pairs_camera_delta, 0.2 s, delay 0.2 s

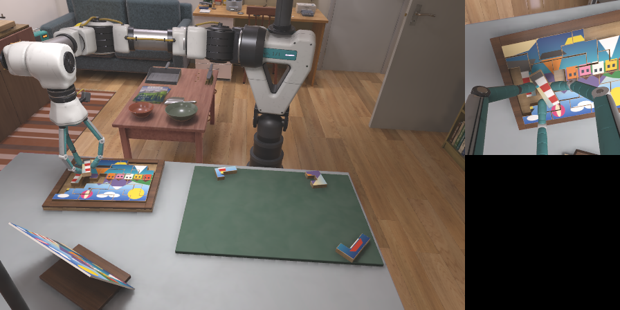R -408 30 875, -4 82 58, 76 40 -52, 27, tips 0 -20 199, 19 11 199, -16 8 199. Base. Camera 615, 4 -82 -58

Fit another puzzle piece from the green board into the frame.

position x=-55 y=+11 z=+18 rotation rx=-0.6 ry=+14.5 rz=+10.8 grip=-14 thumb thumb_x=+0 thumb_y=+1 thumb_z=+0 index index_x=-3 index_y=-2 index_z=-1 middle middle_x=+2 middle_y=+0 middle_z=+0 | base forward=+0 left=+0 turn_left=+0.0
